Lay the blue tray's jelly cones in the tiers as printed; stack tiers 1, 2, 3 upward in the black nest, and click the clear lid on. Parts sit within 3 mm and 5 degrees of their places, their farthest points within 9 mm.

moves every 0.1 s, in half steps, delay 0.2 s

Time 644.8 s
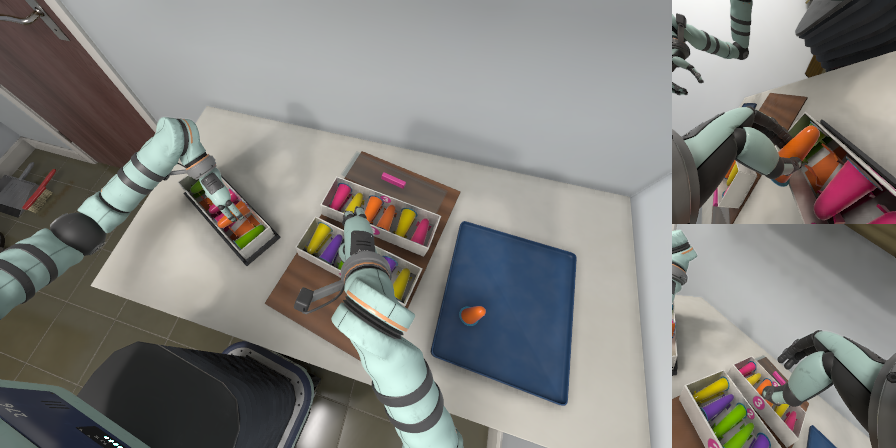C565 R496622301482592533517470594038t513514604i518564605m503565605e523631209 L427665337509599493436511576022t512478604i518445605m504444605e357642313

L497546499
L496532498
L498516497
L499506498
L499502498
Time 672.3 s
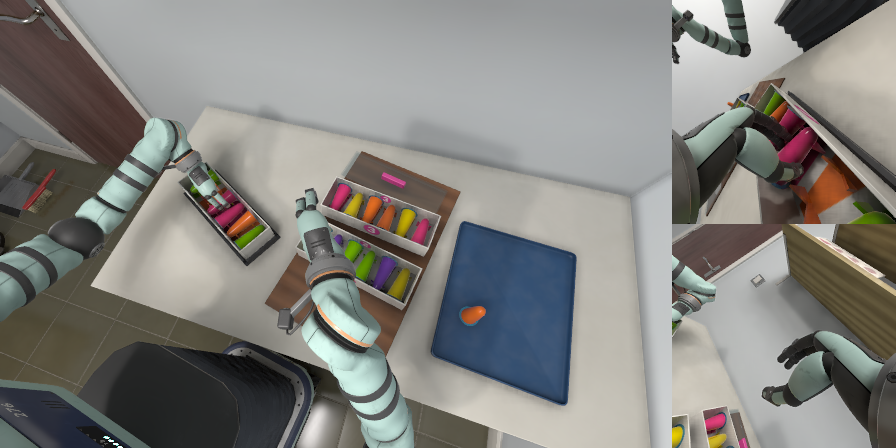C565 R483613307496576565476437573039t513514604i518564605m503565605e510648216 L411678353513599497436511576033t510486604i518441605m503440605e355642313

Li500499500
hold
hold
L499494498
L497490499
L497478499
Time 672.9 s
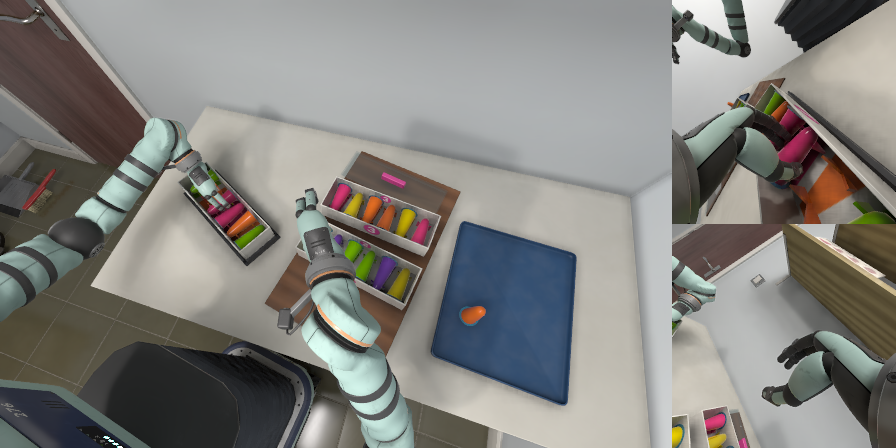C565 R483613307496576565476437573039t513514604i518564605m503565605e510648216 L411678353513599497436511576032t510484604i518439605m503439605e355642313

L494464499
L494446499
L494434499m501500500
L496440498
L497454499
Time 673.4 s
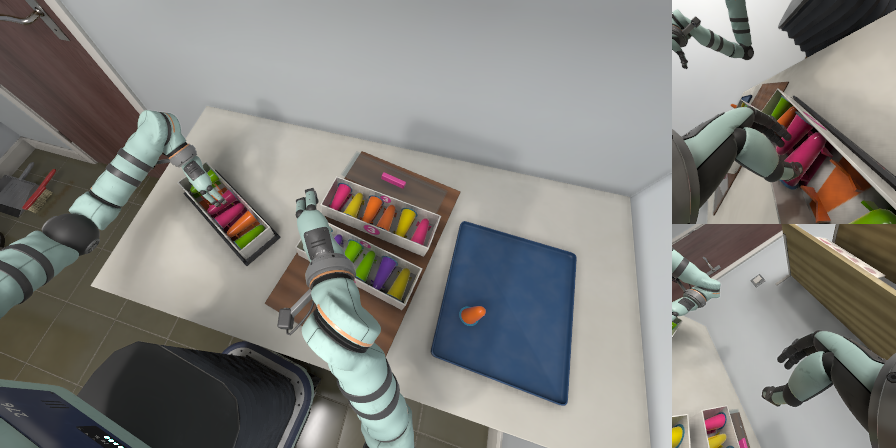C565 R483613307496576565476437573039t513514604i518564605m503565605e510648216 L411669353513599497436511576032t510484604i518439605m503439605e351638316

L499472498
L499486498
hold
hold
hold
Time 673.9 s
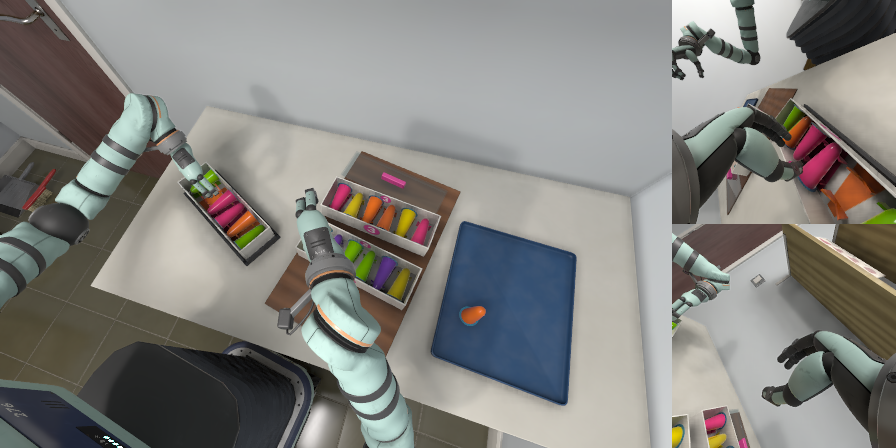C565 R483613307496576565476437573039t513514604i518564605m503565605e510648216 L410660353513599497436511576032t510484604i518439605m504439605e350635318

L497498499504500502500t503500500i500499500m500499500
L495498503506500506500e509500499
L489498509510498512500
L488498515516498518500i500499500
L486500519520498523500
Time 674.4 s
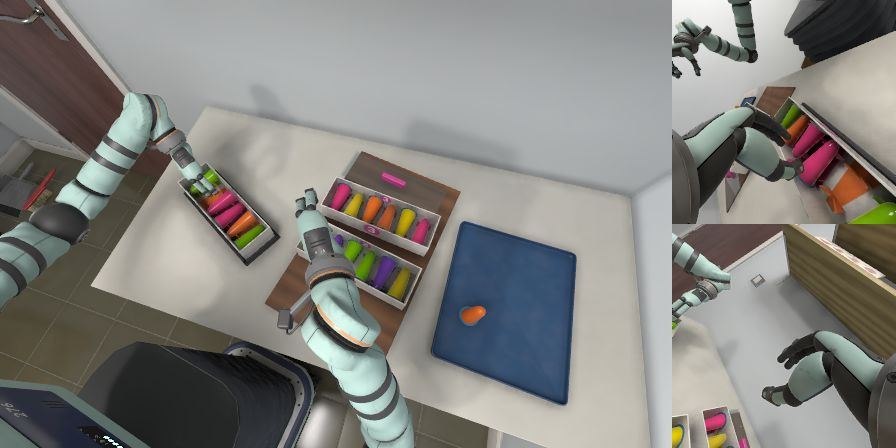C565 R483613307496576565476437573039t513514604i518564605m503565605e510648216 L409661355508600502435504576033t512484604i518438605m504438605e350635318

L482500521522498524500
L481500522523498525500
L479502523525498527500
L480502525525498527500
L482502524525498527500
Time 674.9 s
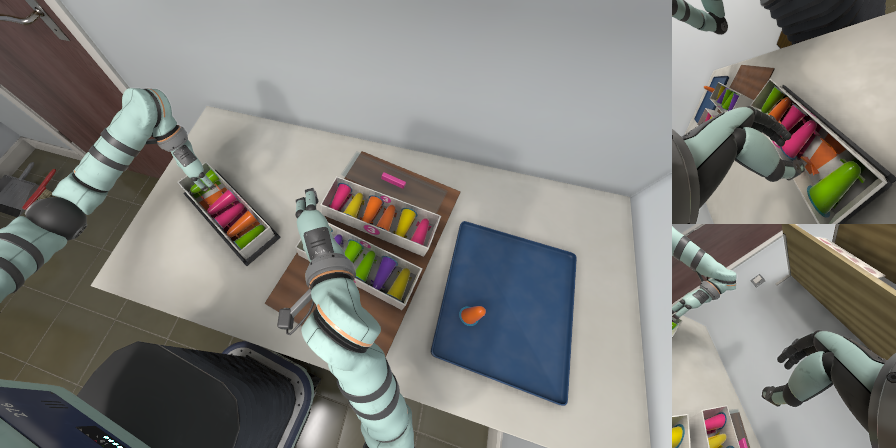C565 R483613307496576565476437573039t513514604i518564605m503565605e510648216 L404662362485596522437473573033t513484604i518438605m504438605e351632320

L482502521525498527500e514500500
L484504520522498524500
L486506516517498520500
L489506509513498513500
L493508504507500507500
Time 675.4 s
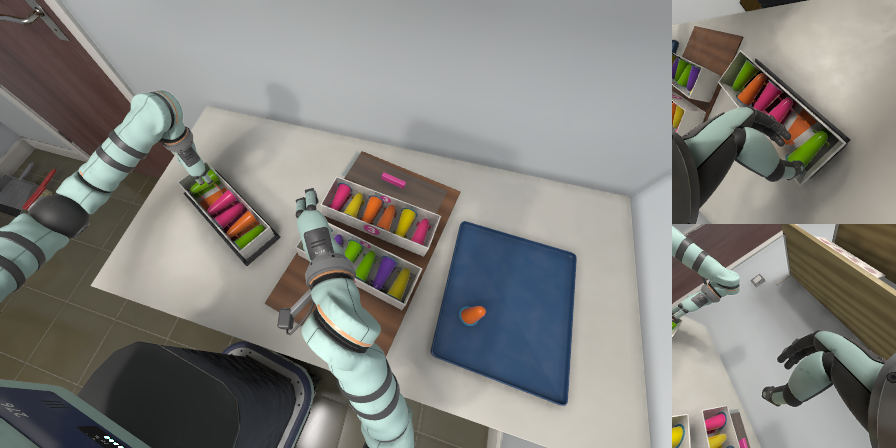C565 R483613307496576565476437573039t513514604i518564605m503565605e510648216 L399664369463584540445445563033t513484604i518438605m504438605e353631320

L496510500502500503500
R499498498 L499506498
L499502498
hold
hold
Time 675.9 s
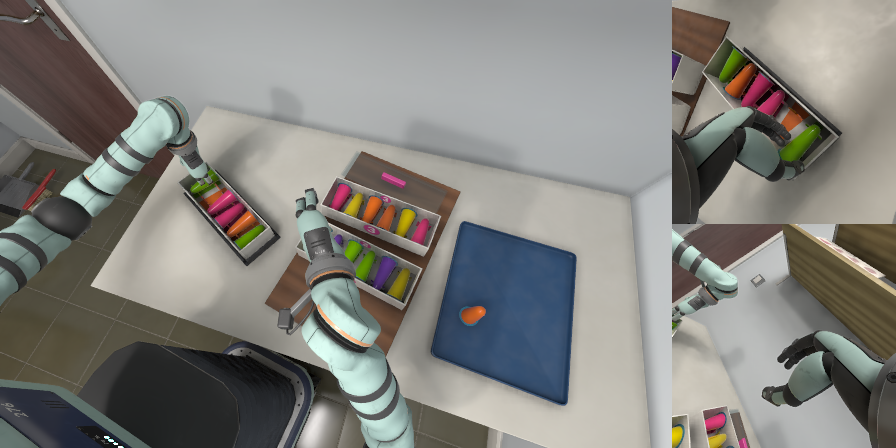C565 R483613307496576565476437573039t513514604i518564605m503565605e510648216 L398666370460581543447442561033t513484604i518438605m504438605e353632320

hold
L501500494
L503504493
L506510491
L509516487
L507522488
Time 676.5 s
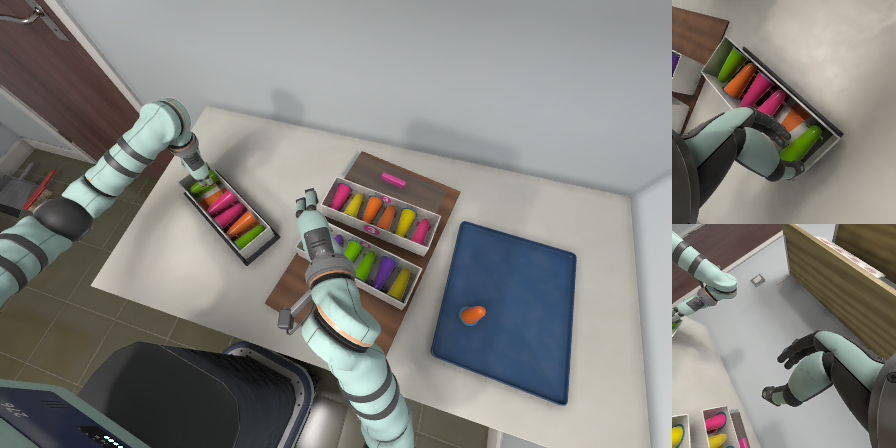C565 R483613307496576565476437573039t513514604i518564605m503565605e510648216 L399668369460581543447442561033t513484604i518438605m504438605e354634319

L505524492
L501524497
L496522500
L492518503503502501500
L492516505
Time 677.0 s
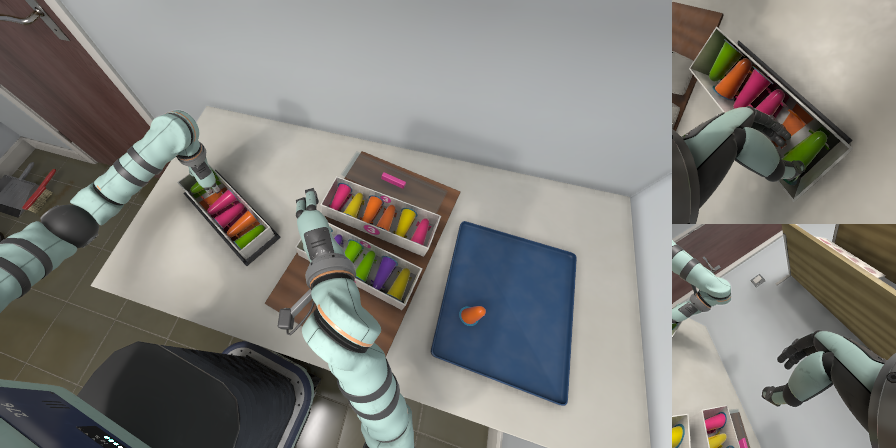C565 R483613307496576565476437573039t513514604i518564605m503565605e510648216 L400675368460581543447442561033t513484604i518438605m504438605e355637317

L492514505500500500500
L492510505
L495504503
L496502500
hold
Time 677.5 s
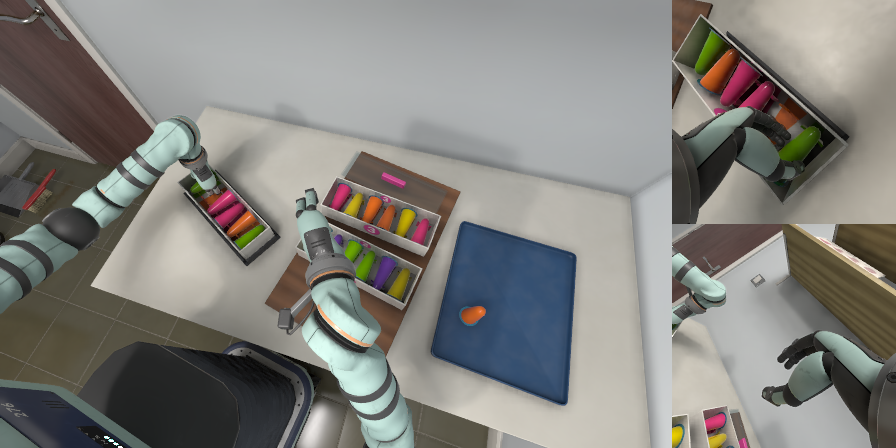C565 R483613307496576565476437573039t513514604i518564605m503565605e510648216 L398679370460581543447441561033t513484604i518438605m504438605e355638316

hold
L499496498
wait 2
Lt500498500i500502500m500503500
L499498498t500496500i500504500m500505500
L497498499t500496500i500504500
Lt500496500i500504500m500505500
Lt500501500i499500500m499500500
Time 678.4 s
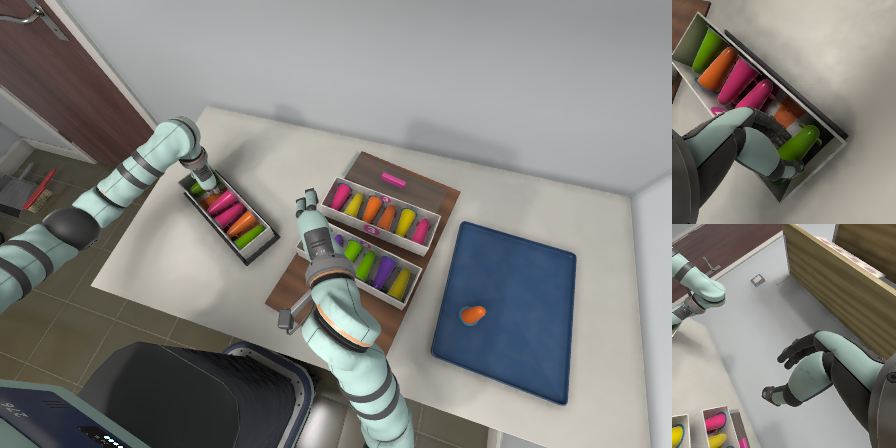C565 R483613307496576565476437573039t513514604i518564605m503565605e510648216 L398680370460581543447441561028t513481604i518441605m504441605e355638316

Lt500496499i500502499m500502499
Lt501491498i500505499m500503499
Lt501488497i500506498m500504498
L499496498t501489498
L498494497i499506499m500505499
L498490497
L498488497
L498488497m500506498
L497488495
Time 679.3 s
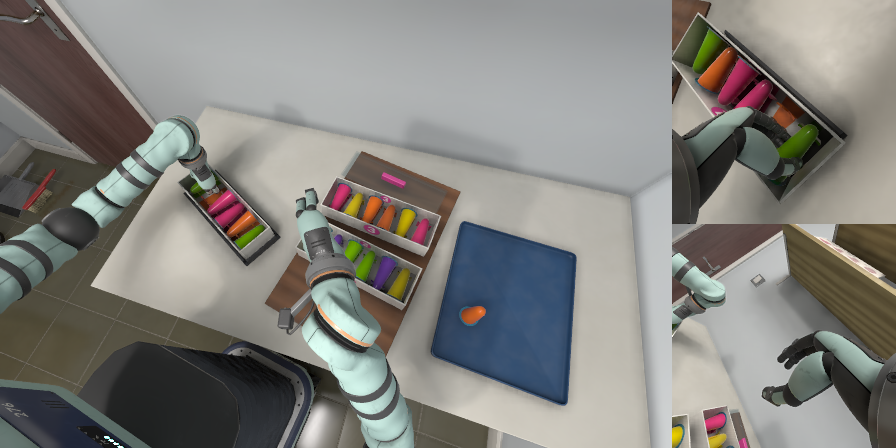C565 R483613307496576565476437573039t513514604i518564605m503565605e510648216 L397679370460581543447441561024t513479604i517443605m503442605e354638317

hold
L498494497
L499494498t500489497
hold
hold
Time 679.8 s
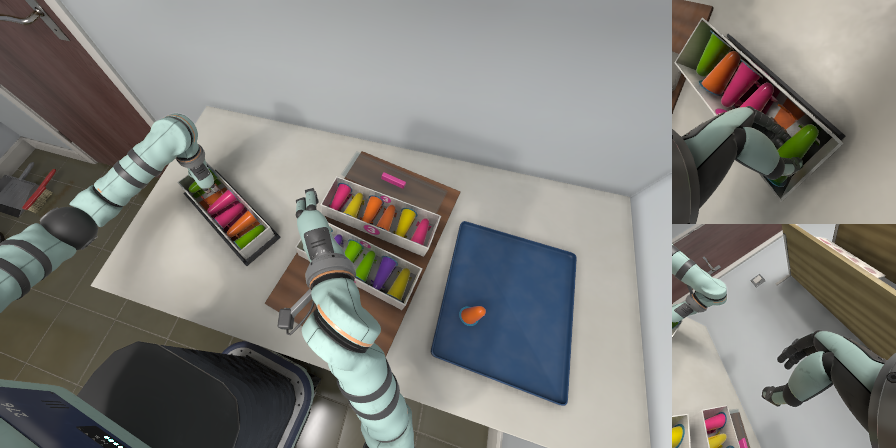C565 R483613307496576565476437573039t513514604i518564605m503565605e510648216 L397677370460581543447441561024t513479604i517443605m503443605e354637317

hold
L498492497
L498486497
L499476498
L499466498
L501448497e505484511
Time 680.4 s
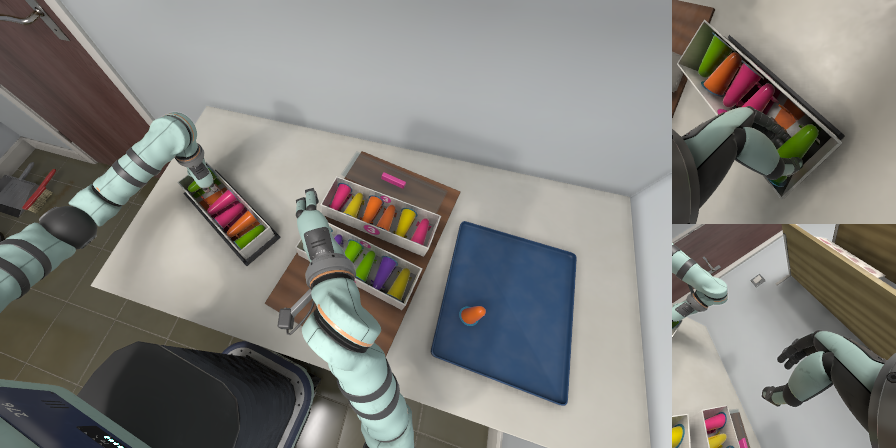C565 R483613307496576565476437573039t513514604i518564605m503565605e510648216 L397676370460581543447441561024t513479604i517443605m503443605e353636317

L505436497499496498500
L516436492495490496500t499489497
L527440487490484495500
R496498500 L540450481487478494500
R493500504503498501500 L549460480486474493500
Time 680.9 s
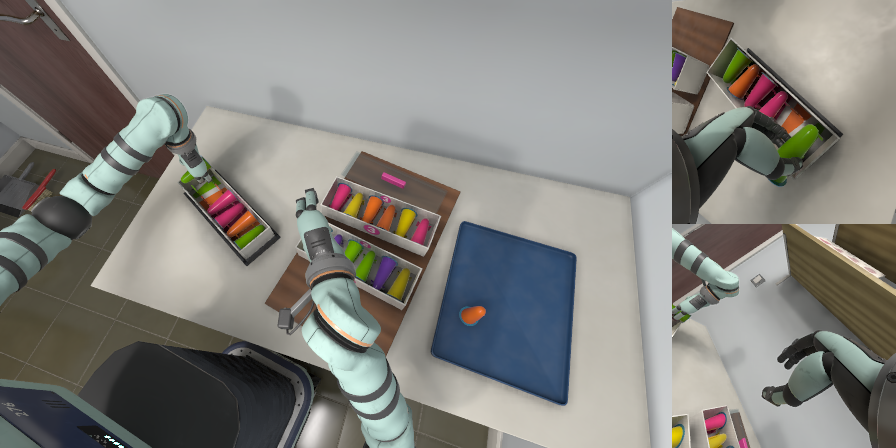C565 R483613307496576565476437573039t513514604i518564605m503565605e510648216 L400661369460583539443444560024t513479604i517443605m503442605e355629322

R493504507506496501500 L554468477483472492500
R489504509507494500500 L556472476482470490500
R488504510507494500500 L556472476482468490500
R488506510508494502500 L556472476484468489500
R485506510510492501500 L555472474484470489500
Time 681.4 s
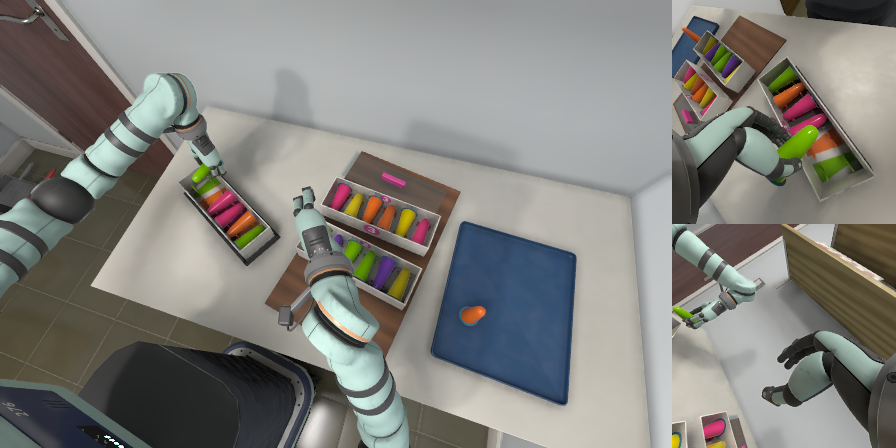C565 R481614309493574567473434570039t513514604i518564605m503565605e507651217 L414653363459590515425457550024t512479604i517443605m503442605e364620324

R486506511509492499500 L553472475482470490500e540488491
R488506510507494500500 L554474477482470490500e538488492
R488506510508494502500 L554474477484470489500e532488494
R486506511508492502500 L553474475484470489500
R486504511507492500500 L553472475484470489500
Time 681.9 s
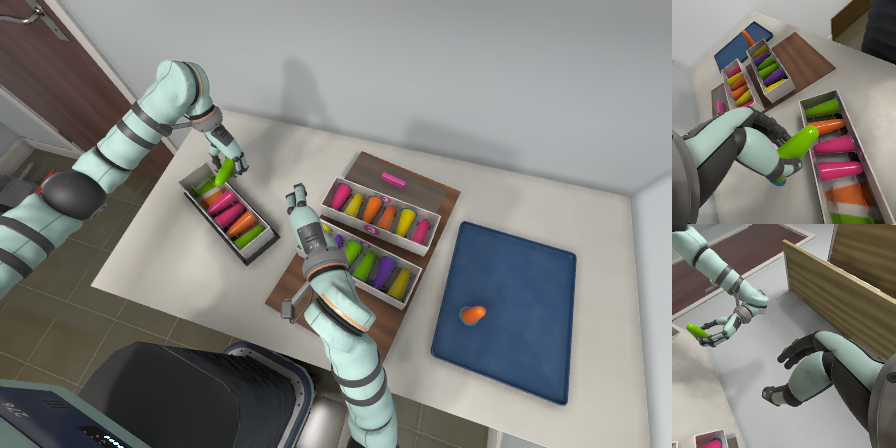C565 R478617313488568572470428563039t513514604i518564605m503565605e503655217 L430646356466593488409471531024t512479604i517444605m503442605e374616323

R486504511509494499500 L553474475484470489500
R487506513510494501500 L553474475482470490500
R486506511508494502500 L552474474482470490500
R486506511507494500500 L550474475484468489500
R486506511507492500500e488506508 L551474476482468488500
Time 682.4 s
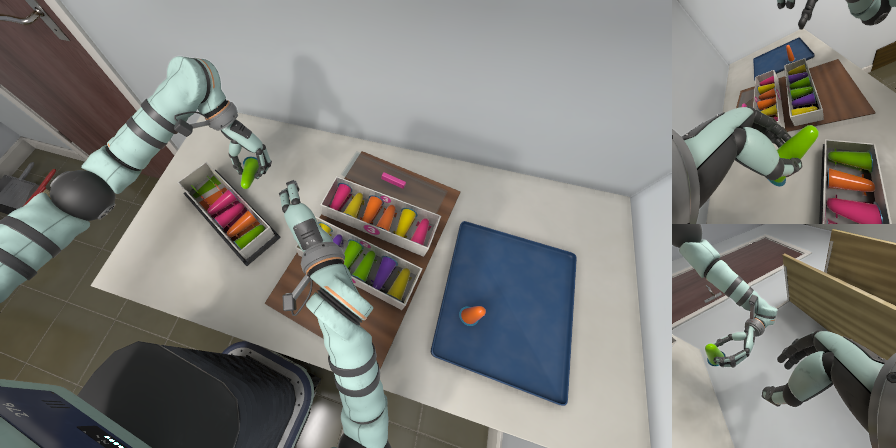C565 R474619317483562577466423554039t513514604i518564605m503565605e500657217 L447639349482592464402483508024t512479604i517444605m503442605e379615322

R486504511507492500500 L550476475482470490500
R488504510507494500500 L545478478485474491500
R491504508506496501500 L539480480487478491500
R492502505504496500500 L526484485491484494500
L513490491495490496500
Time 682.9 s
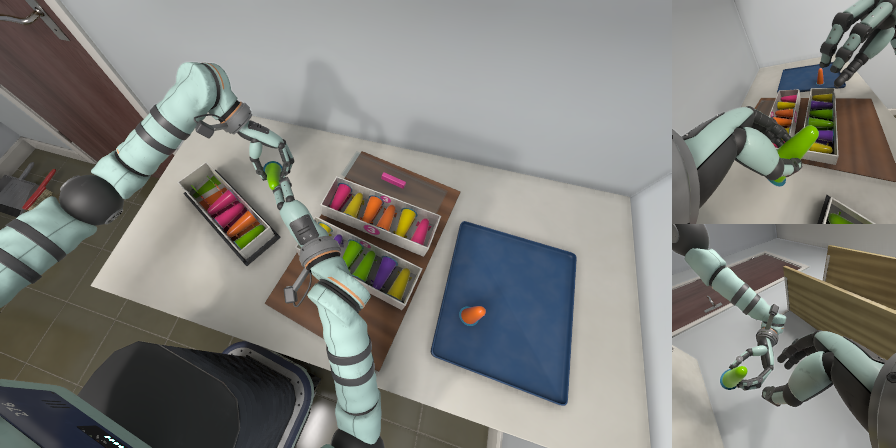C565 R471621320478557579464420547039t513514604i518564605m503565605e497658218 L461633342502585448402491482024t512479604i517444605m503442605e383617320

R496498500 L506494494
R497498499501500502500 L500496496499498498500
hold
hold
hold
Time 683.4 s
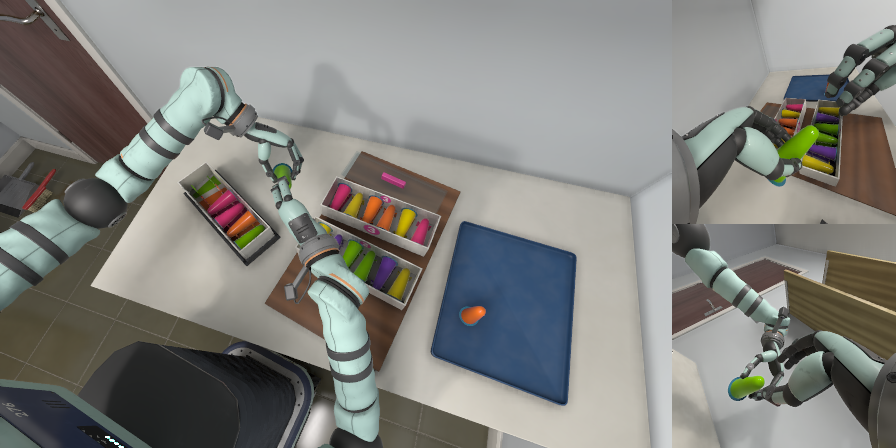C565 R471621321476555580463419545039t513514604i518564605m503565605e497658218 L465632341508583445403493476024t512479604i517444605m503442605e383617319

hold
hold
L496496498
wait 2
R495500503502498499500t500503500i500497500m500498500
R493506512t500505500i500495500m500496500
R490514521501498502500t500505500
R486520530502498503500t500501500i500499500m500498500 Lt501490498i500506498
R485522536504498502500t500504499i499498499
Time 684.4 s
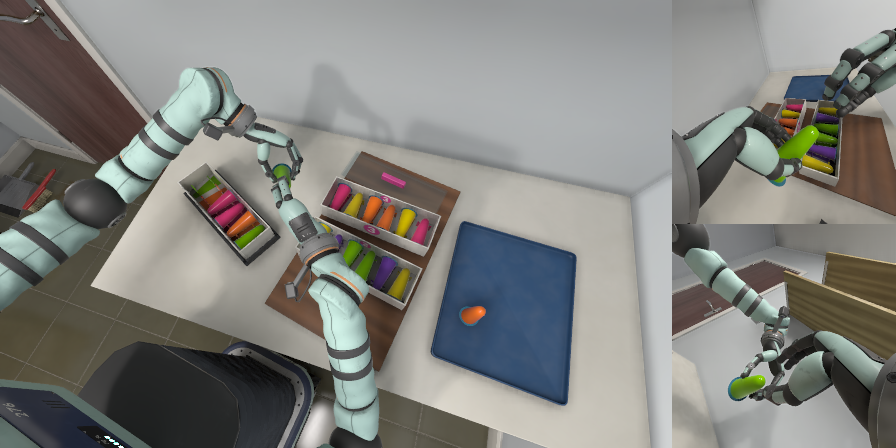C565 R470623323475554580463418544033t513517604i518561605m503562605e496659219 L465632341508583445403493476024t512479604i517444605m503442605e383618319

R486524537503498501500t500501500i500499500m500499500
R488518529t500502500i500498500
R490510518t500506499i500496500m500498500
R494504509t499500500i500500501
R498500504t500502500i500499500
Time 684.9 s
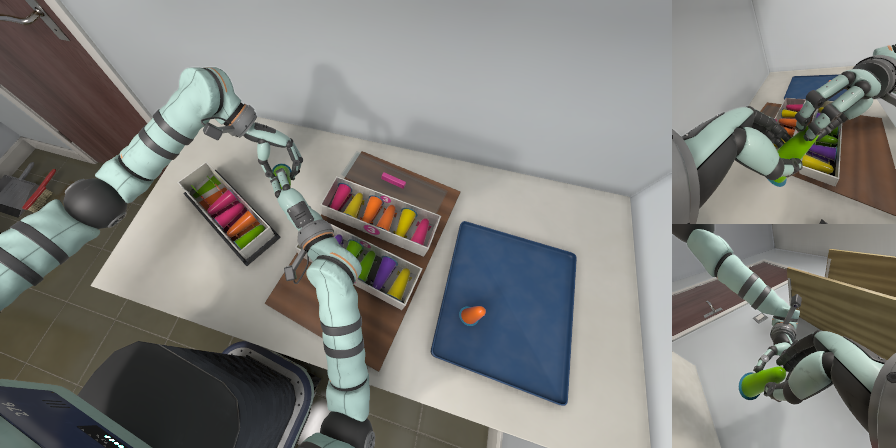C565 R467629333473552581463417542027t513520604i518559605m503560605e493659224 L465632341508583445403493476024t512480604i517444605m503443605e382618319

Rt500497501i500502501
Ri500501500
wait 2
Rt500505500i500494500m500496501
R497498499
Rt500506500i500494500m500495500
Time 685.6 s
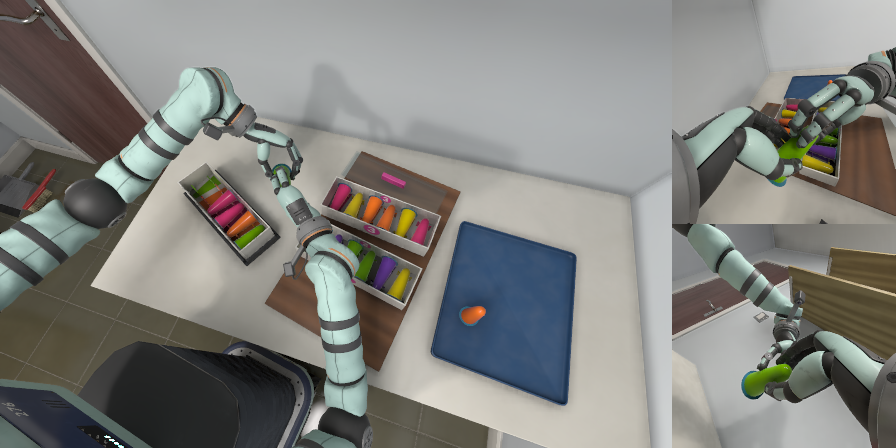C565 R466630334473552581463417542025t513520605i518558606m503559605e492659225 L465632341508583445403493476024t512480604i517444605m503443605e382618319

Rt500502500i500499500m500494500
Rt500499500m500494500
Rt500503499i500496499m500499500
Rt500509498i499493498m501499499
Rt500512497i499492498m501499498
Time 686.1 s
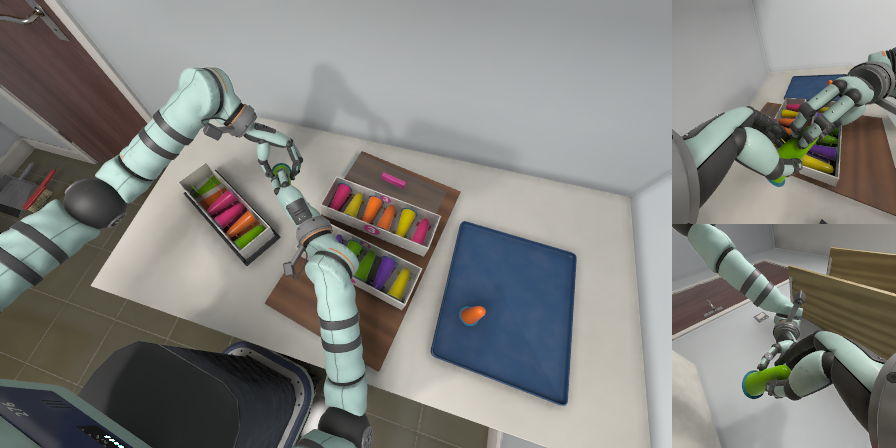C565 R466630334473552581463417542019t513522605i518555606m503553606e492659225 L465632341508583445403493476024t512480604i517444605m503443605e382618319

hold
Rm500497499
Rt501509498i500492498m500497499
Ri500493498
hold
hold
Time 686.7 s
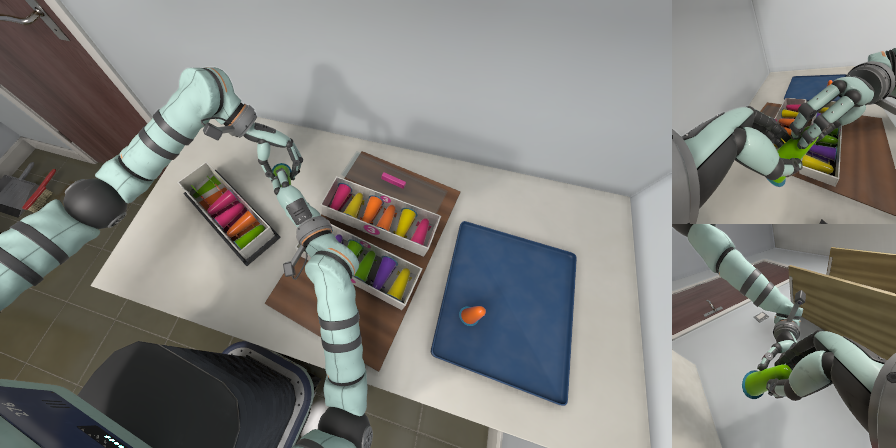C565 R466630334473552581463417542017t513524605i518554606m504554605e492659225 L465632341508583445403493476024t512480604i517444605m503443605e382618319

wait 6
Lt501494499i500503499m500503499
R499494498 L498494497t500501500i500501500m500501500
Li500499500m500499500
Lt500501500i500498500m500498500
Lt500502500i500497500m500497500
Lt500503500i500497500m500497500
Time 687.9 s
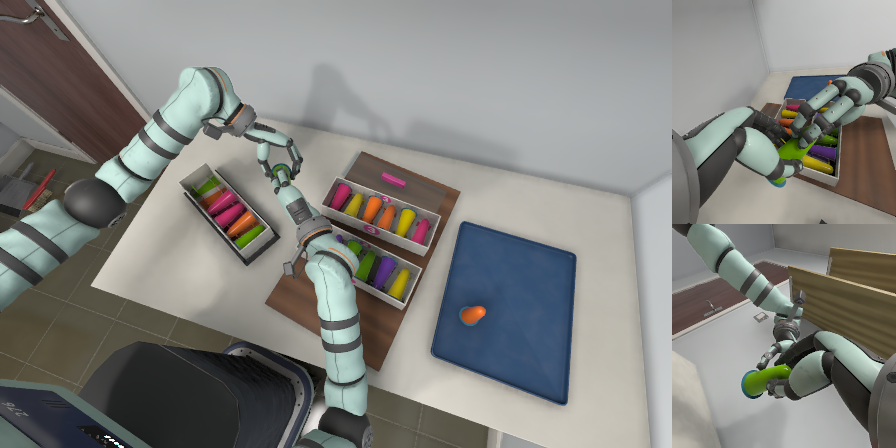C565 R466630334473553581463417542017t513524605i518554606m504554605e492659225 L465632340508583445403493476026t512481604i517443605m503442605e383617319

Lt500504500i500495500m500495500
L497496499
L497492502t501502500i500496501
L496486505
L496476512
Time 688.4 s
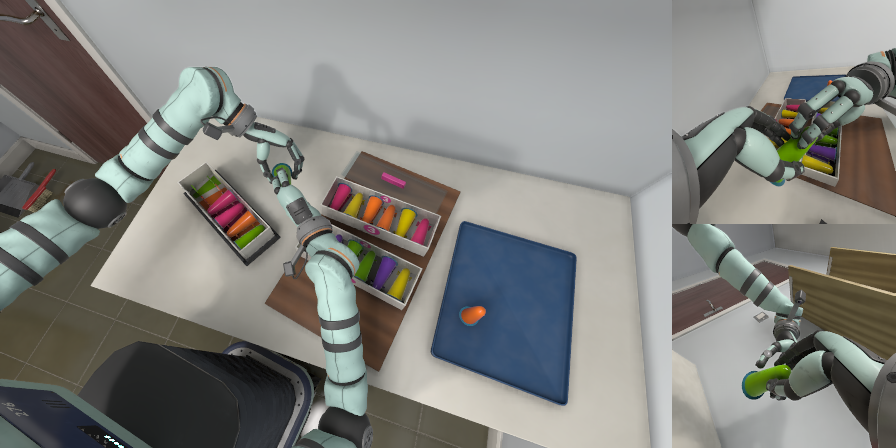C565 R466630334473553581463417542017t513524605i518554606m504554605e492659225 L465632341508583445403493476036t512485604i517437605m503436605e383617319

L496466519m501500500
L495466518
L494474513
L495484508
L497490502
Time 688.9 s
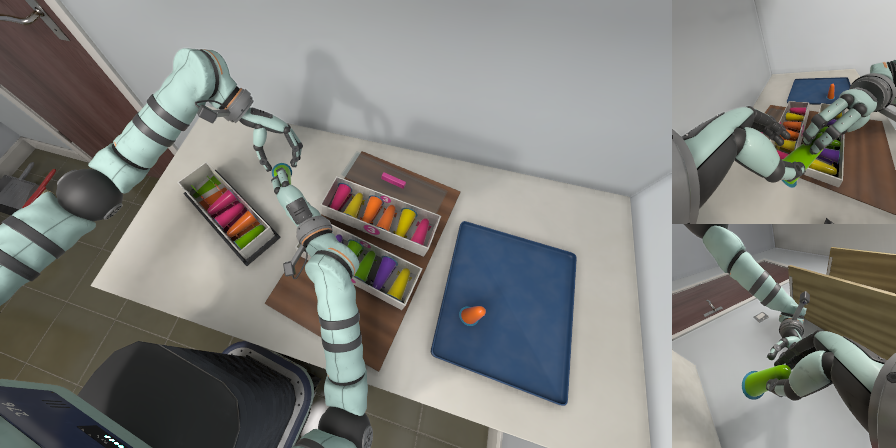C565 R466630334473553581463417542017t513524605i518554606m504554605e492659225 L464625345508583445403493476037t513486604i517435606m504436605e385610320

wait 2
L498496497
hold
L496498498i501502500
R498488497 L497504502501500497500t500495500i500504500m500502500
R498476494 L496514512501500494500t500498500i500502500
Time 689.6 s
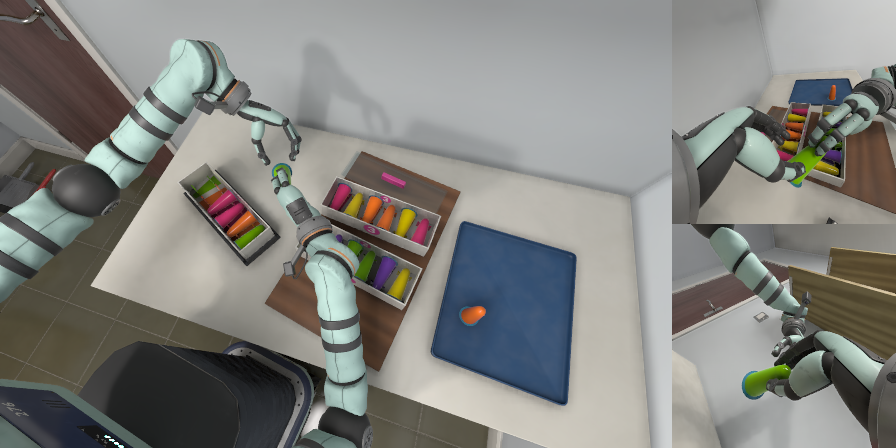C565 R466630334473553581463417542017t513524605i518554606m504554605e492659225 L464624346508583445403493476037t513486604i517436606m504436605e385609321

R504462481499498503500 L494530528504502488500t500495499i500503499
R512448466496496505500e524486497 L493546540505502482500t500501500i500499500
R516442451494494506500e533482488 L491554546505502478500
R522440441495494508500 L493554548506502477500
R522446438495494508500 L495542529508500478500
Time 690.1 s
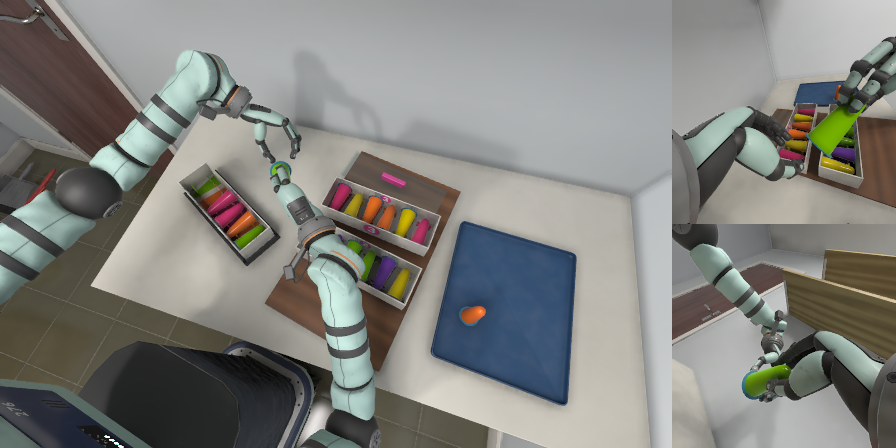C565 R469619327470554579465417543017t513524605i518554606m504554605e498656224 L463634356518583447403506478032t513483604i518438606m504437605e386610320

R520452442495492508500 L499524506506500484500
R512466456494494506500 L500502486505500490500
R507478474 L503482467503500493500
R501488487499498503500 L502476463
L500480471
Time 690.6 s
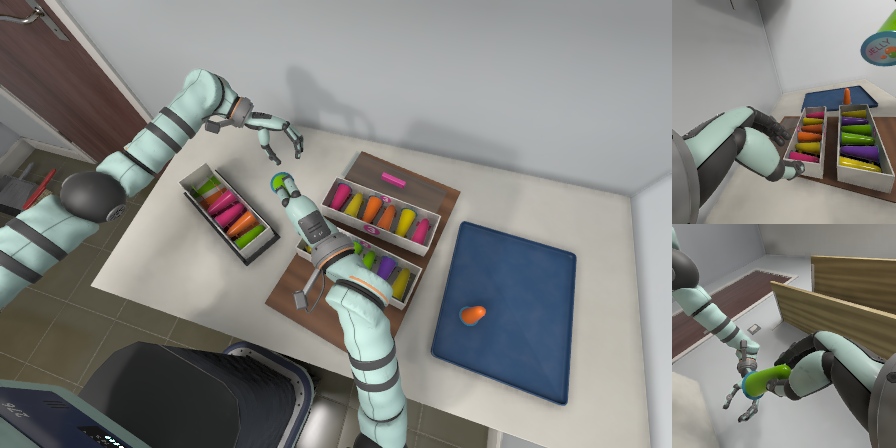C565 R474609314463555575467417545017t513524605i518554606m504554605e508650217 L464639357529582451404520479034t513484604i517437606m504438605e384616319

R499496498 L501486483
L499492491
hold
hold
R494504506501502497500 L496486493t500501500i500499500m500499500
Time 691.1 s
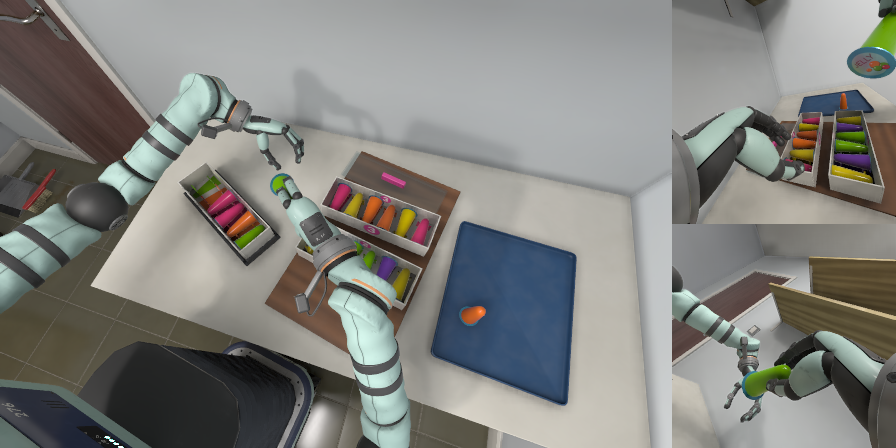C565 R474609314462555574468417545017t513524605i518554606m504554605e508650216 L465637353529582451405521479034t513484604i517437606m504438605e382620319

R492512517498506494500 L496474486497500499500t500502500i500498500m500498500
R485526536498512489500 L497456476492498503500
R478538550496516486500e461520539 L497438466488496503500
R476542556495518484500e453522542 L499440458488496503500
R479540552496516486500e456518538 L501452454488498503500
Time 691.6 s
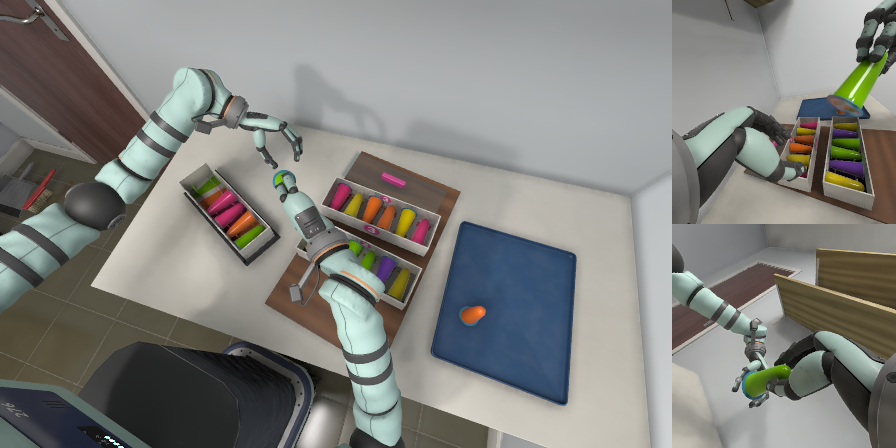C565 R472615321472559576466420549017t513524605i518554606m504554605e503653221 L465628348528580447405518476037t513485604i518436606m504436605e380620319

R485528536498512489500 L505478456492498503500
R490514521500508493500 L509500463496500500500
R494504509500504496500 L509508473497500499500
R498500501 L505510482
L501506490
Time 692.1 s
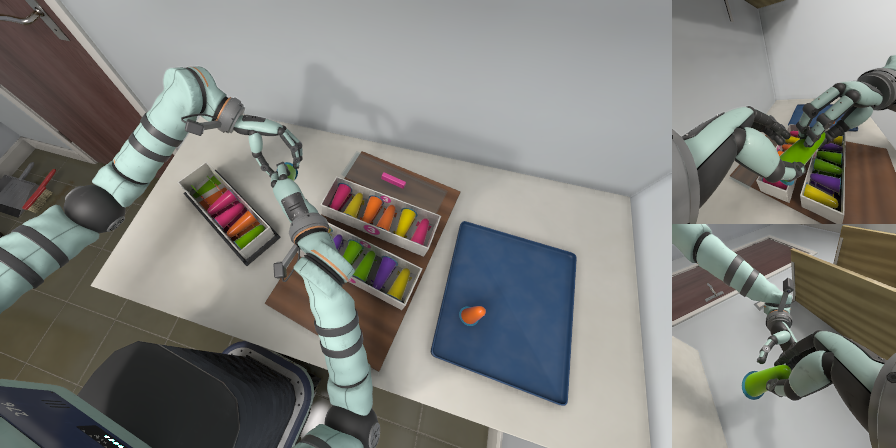C565 R469622331484562577464424554017t513524605i518554606m504554605e495656228 L467624338528577443405515473037t513485604i518436606m504436605e379623319

hold
hold
hold
L499500498t500495500i500506500m500505500
L499502498
Lt500495500i500506500m500505500
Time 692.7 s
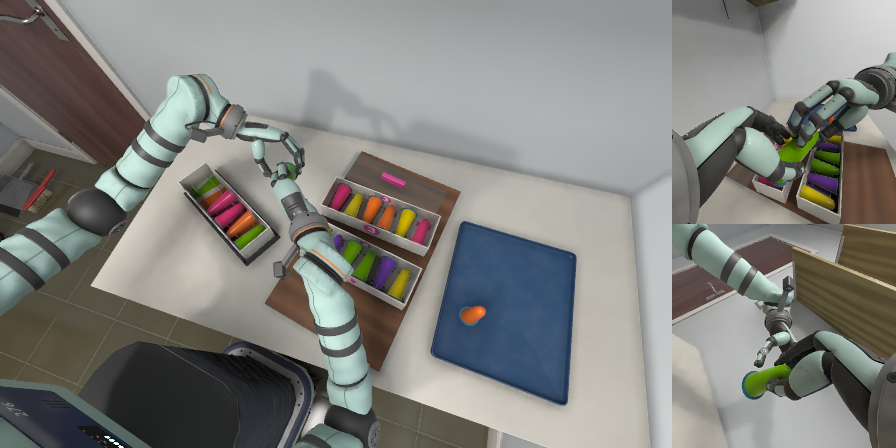C565 R469623331485562577464424555017t513524605i518554606m504554605e495656227 L467625337528577442405515473036t513485604i517437606m504436605e378624318

L498498497t500496500i500505500m500505500
Lt500496500m500505500
Lt500501500m500501500
Rt501507498i500495498m500498499 Lt500496499i500504499m500501499
Rt500502500i500498500m500499500 Lt501491498i500507498m500502499
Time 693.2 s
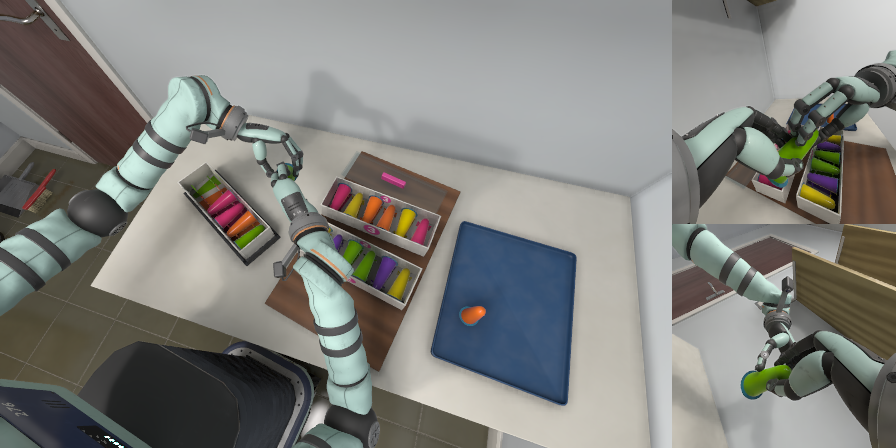C565 R469623331485562577464424555017t513524605i518554606m504554605e495656227 L467625337528577442405515473025t513481605i517443606m504442606e378625318

R499494498t500499500i500501500m500501500 L499496498t501487497i500508497m500503498
Rt500499500i500502500m500502500 Lm500503499
Rt500498500i500502500m500502500 Li500509498m500504499
Rt500498500i500503500m500503500
Rt500495500i500506500m500506500 L496496498
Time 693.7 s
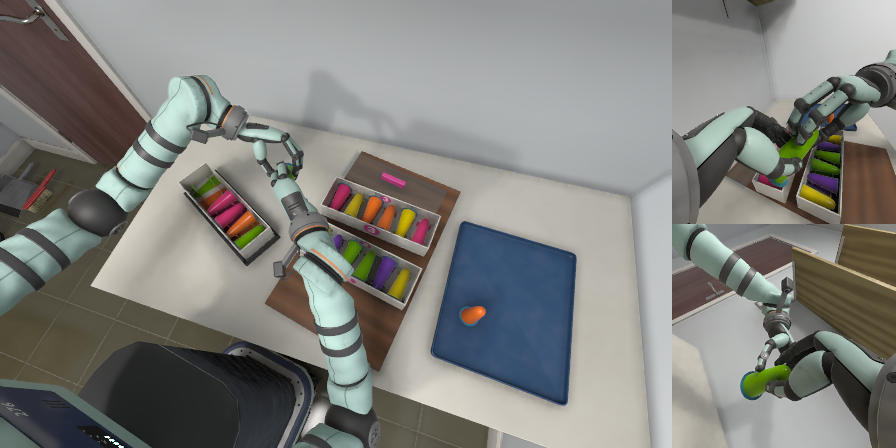C565 R469622331485562577464424555021t513522605i519556606m503555605e495656228 L468625337528577442405515473023t513479604i518444605m504443605e379624318

R498492494t500492500i499509500m500509500 Lt501488497i499508498
R500488486m500507500
R505484475t500496500 L496496498501502502500
R513482468497502499500 L493500500501504502500
R528488463493504500500i500500499 L482506505507508503500
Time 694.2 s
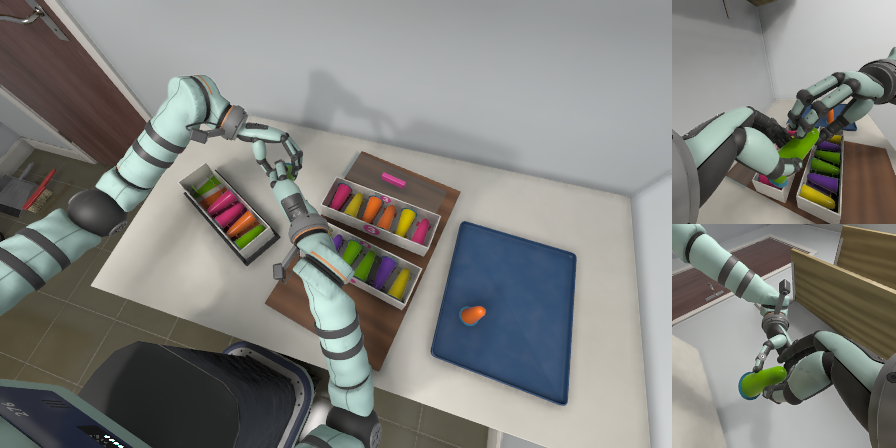C565 R470621328485562577464424555038t513514605i518565606m503564605e497655226 L467625337527577442404514474023t513479604i517445606m504443605e378624318

R543500460489506502500 L469510511512514507500
R555514460485508503500e529492460 L460516516515520509500
R563524462481510500500 L453520519518524512500
R567528464479512501500 L447522522520524513500
R570530465479512501500 L447524522520526513500
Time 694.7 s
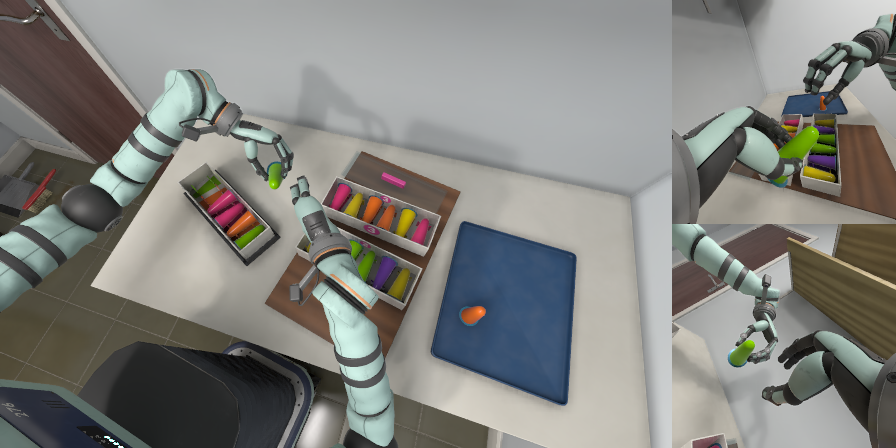C565 R483623317489571570469431565038t513514605i518565605m503565605e505653216 L458630341513585448401509490023t513479604i517445606m504443605e376621320

R570530465479512501500 L446526520520526513500
R572530463479512501500e525482460 L446524520520526513500
R572530463479512501500e521482463 L445524521520528513500
R571530466479512501500e521478465 L446524520520528513500
R571530466479512501500e520476468 L445524519520526513500
